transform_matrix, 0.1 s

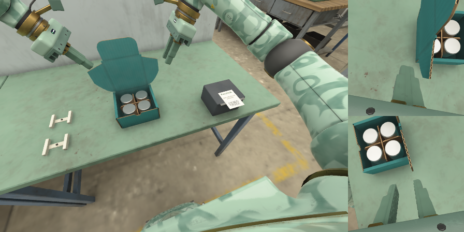R 599 -149 176, 2 46 -89, 100 -7 -1, 25. L 655 111 173, -1 -50 -87, -98 16 -8, 0. Base. Head -20 54. Camera 189 -25 421, 55 -20 -81, -34 -94 0
right matrix: 0.065 0.998 0.021 0.599 0.887 -0.068 0.456 -0.149 0.457 -0.011 -0.890 0.176; gripper: 0.025
left matrix: -0.178 -0.984 -0.011 0.655 -0.851 0.159 -0.501 0.111 0.495 -0.080 -0.865 0.173; gripper: 0.000
base: 0.000 0.000 0.000
head: -0.348 0.944

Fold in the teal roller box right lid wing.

right matrix: 0.017 1.000 0.016 0.613 0.876 -0.022 0.482 -0.141 0.483 0.006 -0.876 0.180
left matrix: -0.180 -0.984 -0.010 0.655 -0.851 0.161 -0.501 0.111 0.494 -0.081 -0.866 0.173
